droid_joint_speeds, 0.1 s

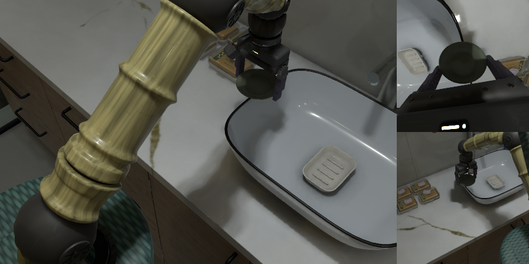R joints 5 45 19 86 -17 52 19, 614 63 176, -1 0 -100, 0 100 0, 102. Torso joints 701. Camera 2 -358 880, 45 46 -77, 70 -71 -1

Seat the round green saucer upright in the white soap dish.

[0.40, 0.05, -0.04, 0.02, 0.00, -0.08, -0.42, 0.17, 0.000]
